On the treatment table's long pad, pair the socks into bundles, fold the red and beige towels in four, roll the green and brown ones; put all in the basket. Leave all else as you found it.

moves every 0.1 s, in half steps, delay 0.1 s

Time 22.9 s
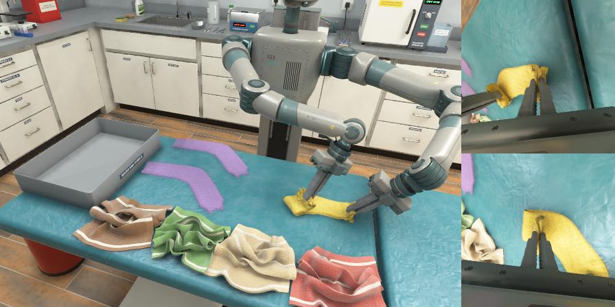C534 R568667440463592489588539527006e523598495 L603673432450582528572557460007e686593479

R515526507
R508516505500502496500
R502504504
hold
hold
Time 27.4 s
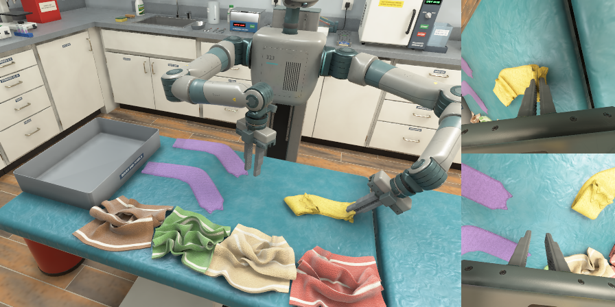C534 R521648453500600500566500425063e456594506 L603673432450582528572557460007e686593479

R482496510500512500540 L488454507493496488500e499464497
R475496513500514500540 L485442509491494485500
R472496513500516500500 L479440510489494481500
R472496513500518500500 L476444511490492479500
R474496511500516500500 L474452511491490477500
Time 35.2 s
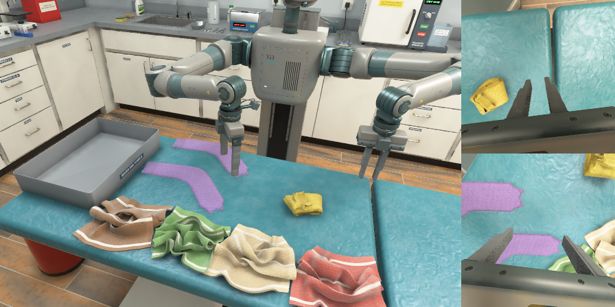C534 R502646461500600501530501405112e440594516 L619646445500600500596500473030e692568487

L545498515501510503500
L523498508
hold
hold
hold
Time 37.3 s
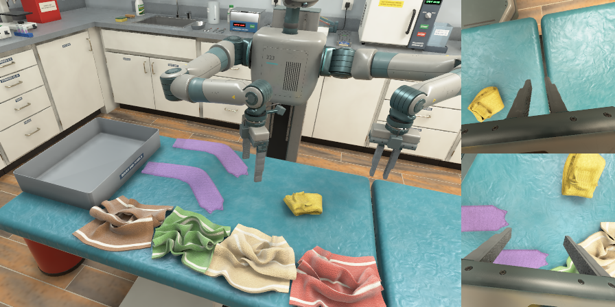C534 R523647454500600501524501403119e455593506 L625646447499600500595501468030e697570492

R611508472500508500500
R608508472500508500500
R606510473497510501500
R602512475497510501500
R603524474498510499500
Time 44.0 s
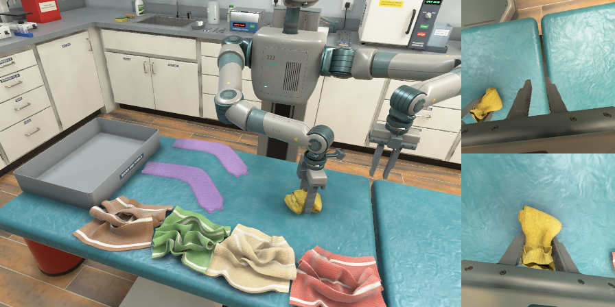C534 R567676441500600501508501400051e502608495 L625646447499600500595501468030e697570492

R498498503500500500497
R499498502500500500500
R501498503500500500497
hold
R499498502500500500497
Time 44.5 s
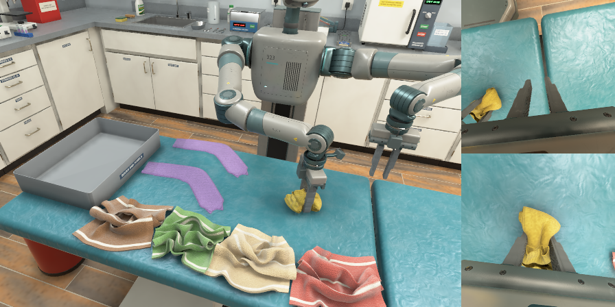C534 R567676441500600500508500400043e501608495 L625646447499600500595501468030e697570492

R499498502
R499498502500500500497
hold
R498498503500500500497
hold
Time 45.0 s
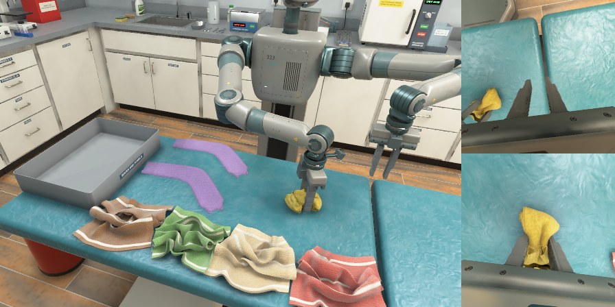C534 R567676441500600501508501400035e501608495 L625646447499600500595501468030e697570492

R498498503500500500497
hold
R499498502500500500497
Re506492499
R499498502498500499497
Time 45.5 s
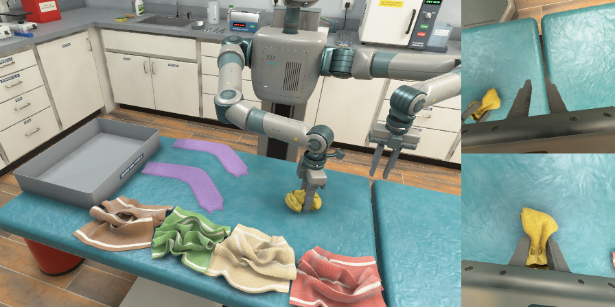C534 R567676441500600501508501400031e501608495 L625646447499600500595501468030e697570492

hold
hold
R501498503500500500500
hold
hold
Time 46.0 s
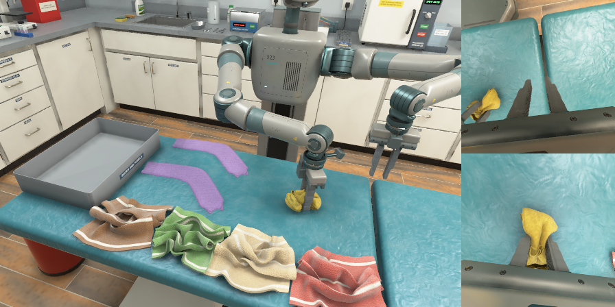C534 R567676441500600500508500400029e501607495 L625646447499600500595501468030e697570492

hold
R492474505 L496498502500500500514
R486448507 L493498503
R472418513 L490498505
R462400518500500500497 L486496507
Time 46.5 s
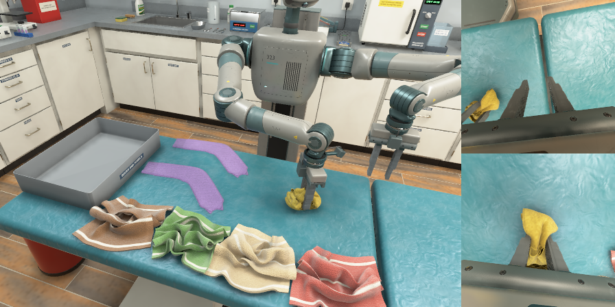C534 R566671442500600500508500400029e499604495 L625646447499600500595501468044e697570492

R449404524500502500496 L482496510498502499500
R441420529 L476498511498506499500
R428438534500504500500e424470508 L474498511500508500500
R418448538500504500500 L468498513500510500500
R405452543502506501500 L464496515500510500500
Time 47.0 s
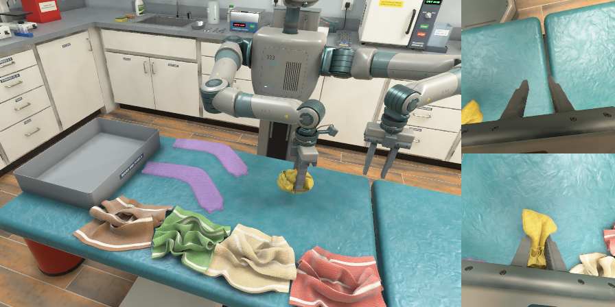C534 R557656446500600500507500400026e488598495 L621646449500600500594500466044e695569490

R397456548 L463498517500510500500
R388460551502506501500 L459498519500510500500
R381464554 L456498519500510500500
R377468558500506500500e379474548 L453498522500510500500
R373470560e376458555 L453498522500510500500
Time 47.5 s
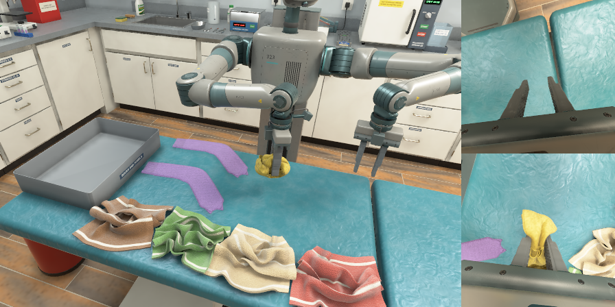C534 R537648455500600500503500400026e467595501 L614646451500600500592500460044e691568486

R370474561502506501500e376458563 L451498523500510500500
R369478563502506501500 L449498524500510500500e461486472
R370482561503506499500 L447498523500510500500
R371484559 L447496523500510500500
R374490559502506501500 L449498524500510500500
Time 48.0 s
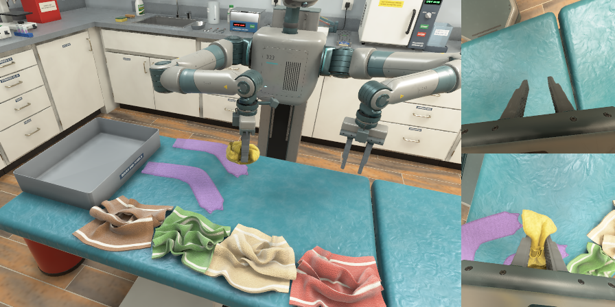C534 R512643467500600499500499400026e442588514 L604646455500600500589500454044e684565481

R378494557502506501500 L447498523500512500500
R382496557502508501500 L447498523500512500500
R383498555500508500500 L444498523500512500500
R383498555500508500500 L444498523500512500500
R384498558500508500500 L443498525500512500500
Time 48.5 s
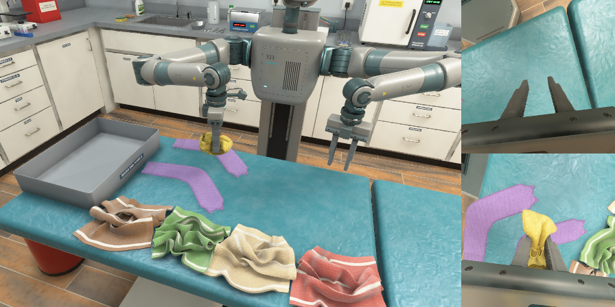C534 R488642478500600500495500400026e423589531 L594646460500600500585500447044e676563476

R384498558502508501500 L442500524500512500500e443488470
R384498558502508501500 L440500526499512502500e442486472
R385498556502508501500 L439500525499514502500
R385498556500508500500 L439500525499514502500
R385498556500508500500 L436500525502514501500
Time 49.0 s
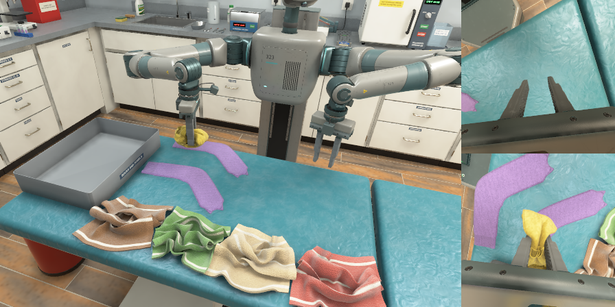C534 R463642490500600500490500401026e408590556 L581646465500600500579500439044e663560469

R384498558500508500500 L436502525502512501500
R384498558502510501500 L435502527502512501500
R385498556501510503500e469494599 L435502527500512500500
R385498556501510503500e475492598 L433502526500512500500e424492477
R386498555499508502500 L430502526500512500500e423492479
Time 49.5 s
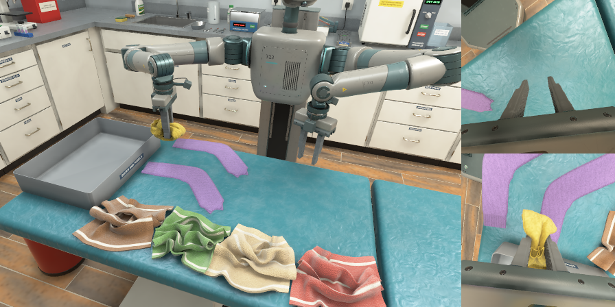C534 R440642501500600500484500401026e400589577 L568647470500600500574500432044e649559465

R386498555500508500500 L430502526499512502500e424492482
R386498555500508500500 L430504526499514502500
R386496555500508500500 L429504528499514502500
R387496553501508503500 L429504528500514500500
R387498553501508503500 L429504528500512500500
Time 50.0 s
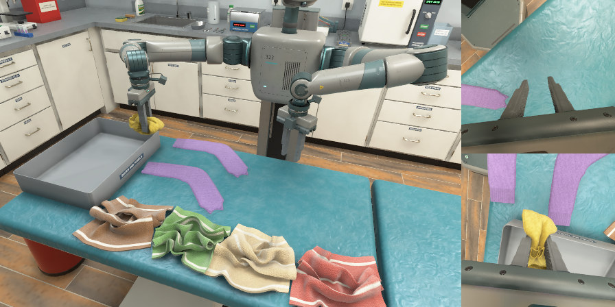C534 R417642512501600500478500402026e398589596 L554648475500600500567500426044e633558461

R385500552501508503500 L427506529500512500500
R379504555500508500500 L424510529501514503500e411502495
R373510556500508500500 L420514532501516503500e408508495
R368518557499508502500 L416518534499516502500
R368528557499508502500 L413522534500516500500
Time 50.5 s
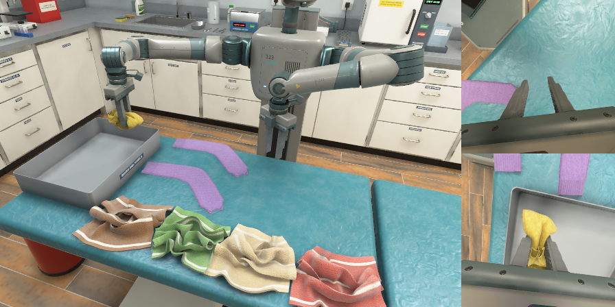C534 R393644523501600500473501404026e398589608 L539650481500600500560500420044e616558460

R378536552501506503500 L414524533500516500500
R393544547501506503500 L416526531499516502500
R418550535501506503500 L424528529499516502500
R442560527 L432528528501514503500
R463582517 L439528525501512503500e430524509
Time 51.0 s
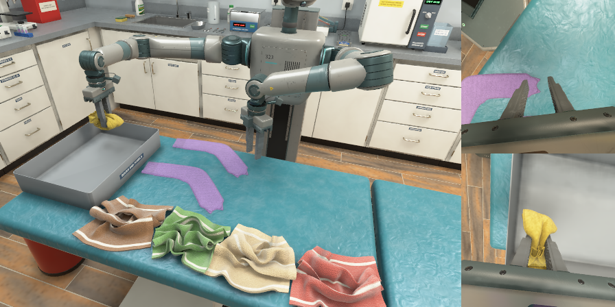C534 R371652532501600500469500405026e399590613 L522655487500600500551500414044e598563461

R476600511 L446528520502510501500
R487604506 L456526517500510500500
R493592503 L468520513
R499562502 L480512509499504502500
R501532503 L492506505
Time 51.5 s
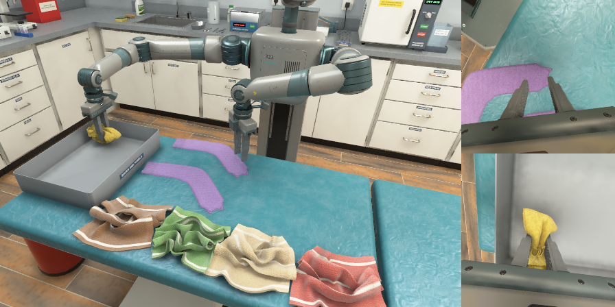C534 R367670534500600501469501405026e399593612 L513660491501600501545500411044e589566463

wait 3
R502498501
hold
hold
L504498500
hold
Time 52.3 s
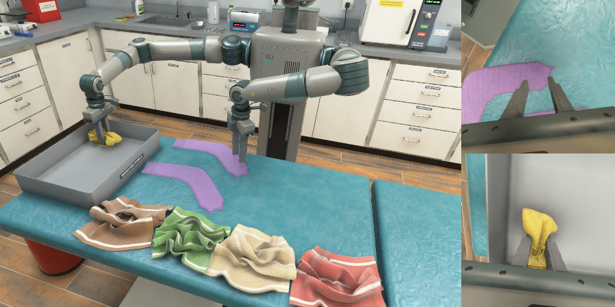C534 R367674534500600500469500405026e399594612 L511661491500600500545500411044e588567463

hold
hold
hold
R502498501500500500540
R502498501500500500540
R502498501500500500540
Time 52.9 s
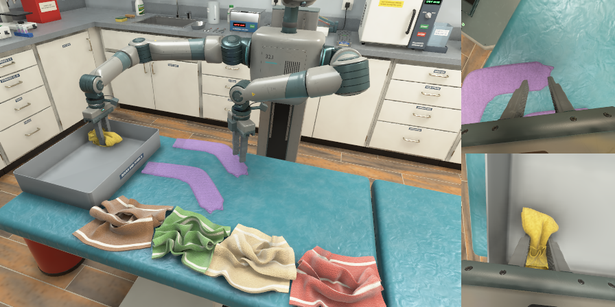C534 R366674534500600500469500405062e399594612 L512661491500600500545500411044e588567463

R502498501500500500522
hold
hold
hold
hold
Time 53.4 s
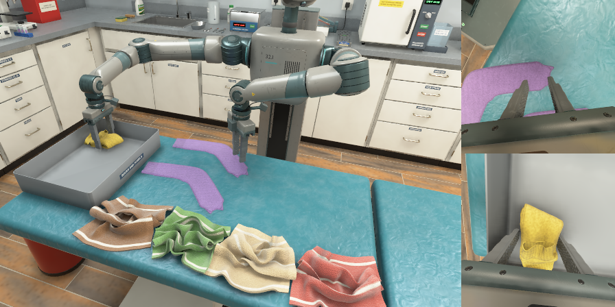C534 R366674534500600500469500405084e399594612 L512661491500600500545500411044e588567463

hold
R504496500
R504494500
hold
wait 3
R503460499
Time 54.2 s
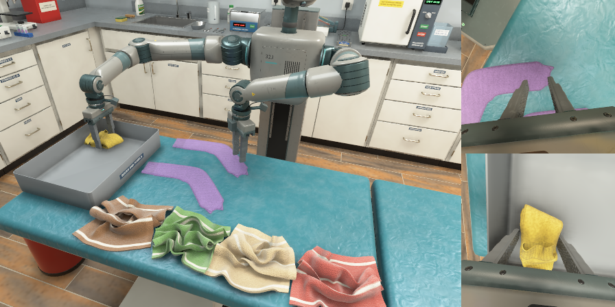C534 R367674534500600500469500405084e399594612 L512661491500600500545500411044e588567463

R504424500
R507394500500496500500
R515386503500492500500
R531388501500482500500
R545398501500476500500
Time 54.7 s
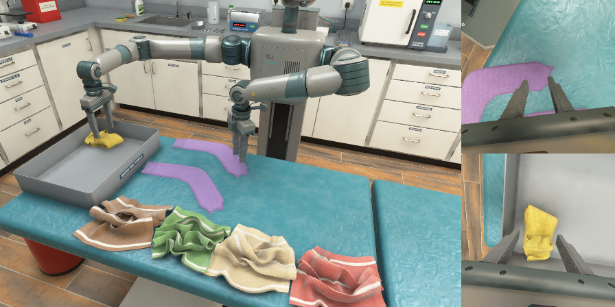C534 R368658534500600500471500404084e399591613 L512661491500600500545500411044e588567463

R541426503500478500500
R527456503
R512482503
hold
hold
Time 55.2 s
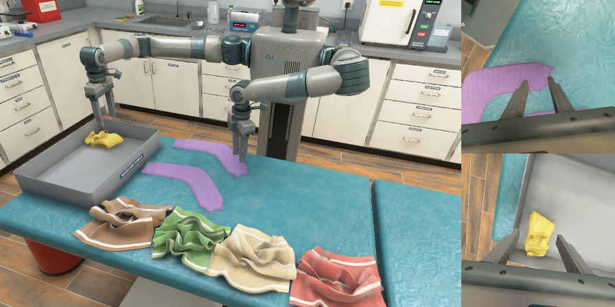C534 R373647534500600500482500402084e399589615 L512661491500600500545500411044e588567463

hold
R518494502500492500497
R534492503500482500496
R554490504500470500500 L502500501
R571488505500460500497
R582488506500456500500 L502502501
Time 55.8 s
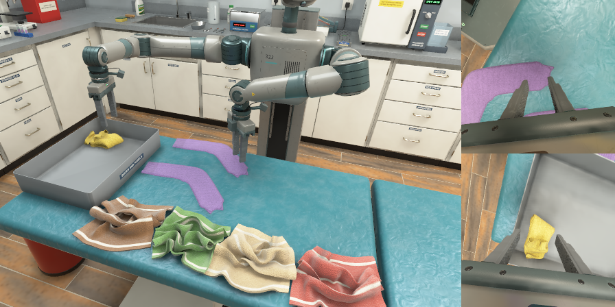C534 R378647534500600500492500400077e399589617 L512661491500600500545500411044e588567463

R587488506500452500497 L502502501
R588490507500452500500 L502504501
R588492507500452500497 L502504501
R588494507501452498500 L502504501
R588496507501452498497 L502504501
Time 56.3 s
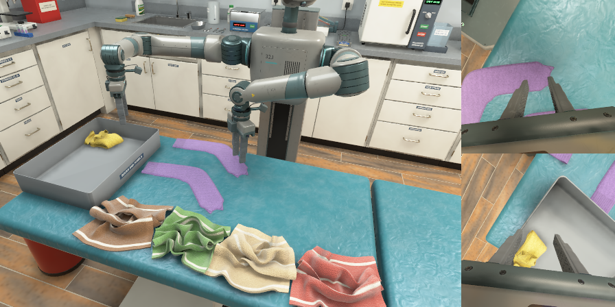C534 R395645535499600500524500403071e400588619 L512662491500600500545500411044e588568463

R588496507501450498500 L502504501
R588496507501450498497 L501504503
R588498507501452498500 L501506503
R589500505500452500497 L501506503
R591504507500452500500 L500506500
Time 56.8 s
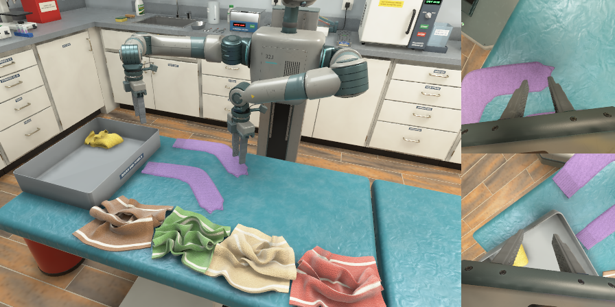C534 R412645536500600500555501416062e399589618 L511663491500600500545500411044e587569463

R596508507498452499497e496500481 L500506500
R598516506499452497500e496500476 L500506500
R600522508499452497497e495502468 L501506503
R600530508501452498500 L501508503
R597534508500450500497 L501508503
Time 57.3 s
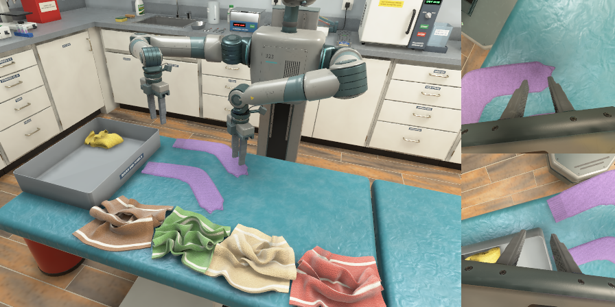C534 R431648536500600500579500439056e399589614 L511665491500600500545500411044e587570463

R591540507500450500500 L499508502
R584544507501452498497 L499510502
R571548505501454498500 L501512503
R558552502501456498497 L502514501
R544562502500462500500 L502518501
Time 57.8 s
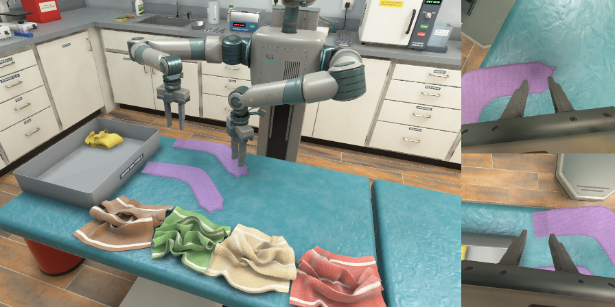C534 R446655537499600500594501465050e398592606 L511667491500600500545500411044e586571463

R534572503500470500497 L499522502
R525572502498478499500 L499524502
R516566501498486499500 L499522502
R509544501498492499500e502508494 L502514501
Re500500496
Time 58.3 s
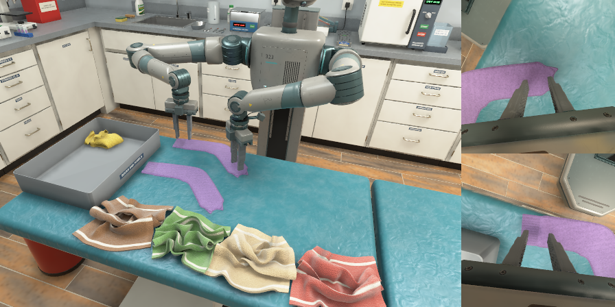C534 R452670537500600500599500486044e398598602 L510672491500600500545500411044e585575462

R503506502500498500500
hold
hold
hold
R502506501 L502506501e494500501
R502514501 L502514501
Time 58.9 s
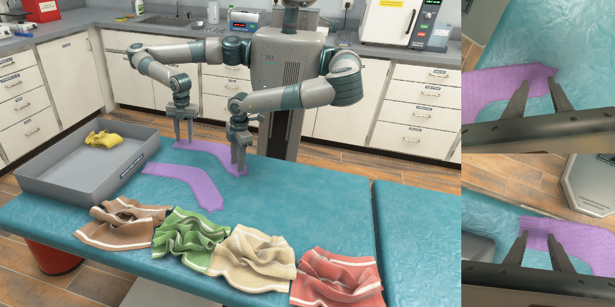C534 R453672537500600500599500487044e398597602 L510672491500600500545500411044e585575462

R502520501 L502520501
R502522501 L502522501
L502516501
hold
hold
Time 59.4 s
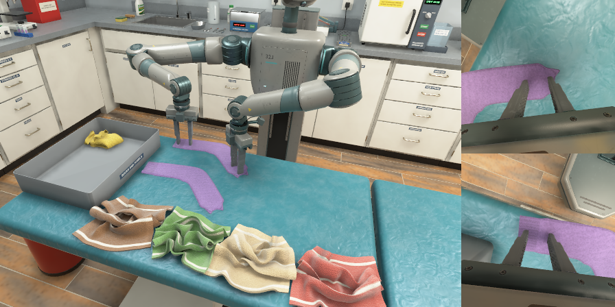C534 R453675537500600500599500487044e398598601 L510675491500600500545500411044e584576462

hold
hold
R517504499500500500494 L495506516500500500494
R531504496 L490506527
R531504496 L490506527500500500494
